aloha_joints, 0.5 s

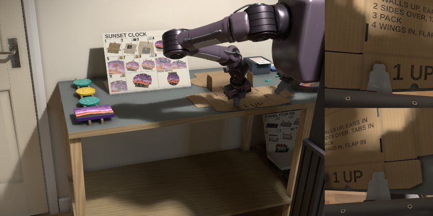R joints 64 62 -95 125 -41 -30 138, 403 -123 56, 34 32 -88, 0 -94 -34, 0. L joints 62 48 -98 118 -45 -41 143, 402 85 17, 35 -23 -91, 0 -97 24, 0. Torso joints 793. Base. Camera -997 885 695, 87 -28 -41, -30 -95 2
[1.079, 0.844, -1.702, 2.060, -0.783, -0.710, 2.493, 0.00, 1.121, 1.086, -1.663, 2.179, -0.721, -0.519, 2.403, 0.00, 0.793, 0.000, 0.000, 0.000]

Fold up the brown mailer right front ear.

[1.072, 0.838, -1.709, 2.043, -0.770, -0.703, 2.480, 0.00, 1.043, 0.990, -1.701, 2.084, -0.607, -0.572, 2.330, 0.01, 0.792, 0.000, 0.000, 0.000]
